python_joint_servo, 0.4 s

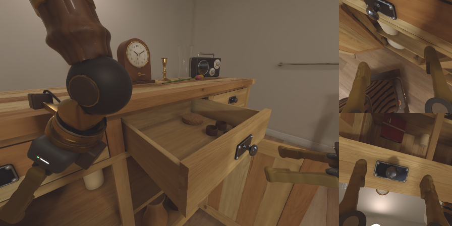R joints 113 57 16 121 -74 33 -25, 441 -221 383, 64 65 -40, -71 70 0, 100. L joints 129 -5 24 124 -73 -55 0, 344 233 399, 2 62 -79, 100 -2 1, 100. Torso joints 314. Camera 180 7 587, 94 8 -33, 8 -100 0
right.servo_j([1.971, 0.999, 0.278, 2.117, -1.299, 0.582, -0.430])
right.gripper.move(0.100)
left.servo_j([2.254, -0.090, 0.414, 2.158, -1.271, -0.951, -0.008])
left.gripper.move(0.100)
torso.move(0.314)

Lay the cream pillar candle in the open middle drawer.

right.servo_j([1.951, 0.990, 0.284, 2.107, -1.300, 0.595, -0.430])
left.servo_j([2.241, -0.095, 0.409, 2.151, -1.278, -0.946, -0.001])
torso.move(0.291)
